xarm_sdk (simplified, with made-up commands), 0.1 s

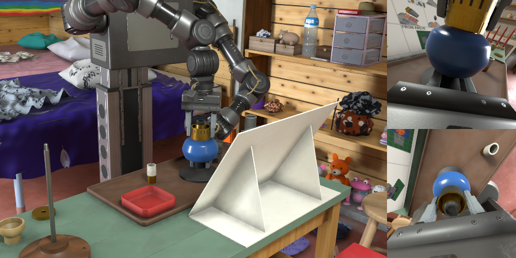R 566 -98 144, 0 0 -100, -68 -74 0, 60. L 563 -95 42, 70 -70 -14, -71 -70 0, 36. Camera 1628 -883 592, -77 55 -32, 58 82 2
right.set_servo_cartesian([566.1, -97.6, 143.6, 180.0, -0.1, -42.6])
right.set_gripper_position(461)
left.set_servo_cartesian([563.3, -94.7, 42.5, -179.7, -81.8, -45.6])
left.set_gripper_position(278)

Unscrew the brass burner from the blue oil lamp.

right.set_servo_cartesian([567.6, -96.9, 141.5, 179.9, 0.0, -42.9])
right.set_gripper_position(540)
left.set_servo_cartesian([563.5, -94.4, 41.9, -181.0, -81.2, -44.6])
left.set_gripper_position(171)
